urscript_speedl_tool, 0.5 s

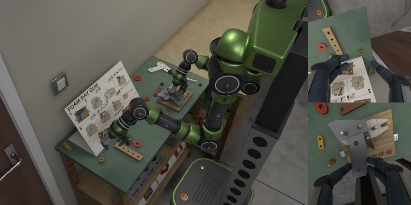R 172 1187 1180, 3 100 -1, 71 -1 71, 32, tips 0 -26 145, 12 24 146, -12 23 146. L -146 1104 769, -25 97 4, -77 -18 -61, 49, tips 0 34 145, 12 -32 146, -12 -32 147. Base. Camera 1281, 2 73 68, 100 -3 0

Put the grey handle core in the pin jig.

speedl(in_tool([0.001, 0.001, 0.014, -0.01, -0.01, 0.00]), a=5) # right
rq_move(220) # right
set_thumb([0.000, 0.000, 0.000]) # right
set_index([0.000, 0.000, 0.000]) # right
set_middle([0.000, 0.000, 0.000]) # right
speedl(in_tool([0.000, 0.000, 0.000, 0.00, 0.00, 0.00]), a=5) # left
rq_move(156) # left
set_thumb([0.000, 0.000, 0.000]) # left
set_index([0.000, 0.000, 0.000]) # left
set_middle([0.000, 0.000, 0.000]) # left
set_base([0.000, 0.000, 0.000])
